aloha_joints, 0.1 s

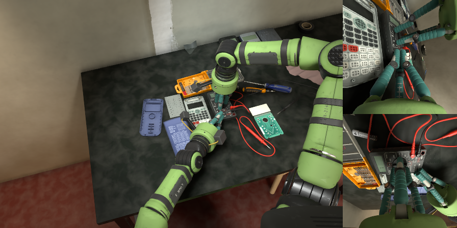R joints -8 118 -7 101 116 -70 112, 385 -475 40, 0 0 -100, -97 26 0, 24. L joints 78 -23 -103 63 -67 3 61, 365 -422 36, 0 -97 -25, 0 -25 97, 2. Torso joints 509. Camera 193 101 844, 33 -46 -82, -86 -50 -6
[1.365, -0.405, -1.799, 1.107, -1.169, 0.048, 1.060, 0.02, -0.137, 2.056, -0.131, 1.766, 2.019, -1.228, 1.951, 0.24, 0.509]

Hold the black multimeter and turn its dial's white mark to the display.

[1.360, -0.406, -1.798, 1.101, -1.170, 0.056, 1.058, 0.00, -0.140, 2.055, -0.130, 1.765, 2.018, -1.225, 1.951, 0.00, 0.509]
